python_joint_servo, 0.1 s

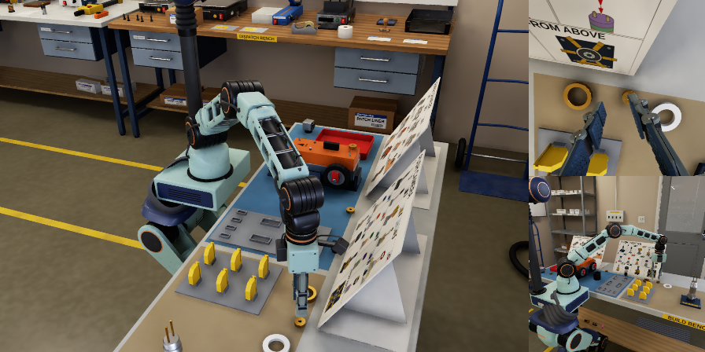R joints 41 50 -8 57 7 75 -73, 481 -450 57, -1 2 -100, 42 -91 -2, 39. Torso joints 245. Base. Camera 718 -1201 848, -33 79 -51, 93 37 -3
arm.servo_j([0.716, 0.875, -0.146, 0.990, 0.121, 1.304, -1.281])
arm.gripper.move(0.039)
torso.move(0.245)
base.move(0.000, 0.000, 0.000)

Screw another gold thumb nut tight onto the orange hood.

arm.servo_j([0.743, 0.910, -0.130, 0.934, 0.109, 1.312, -1.367])
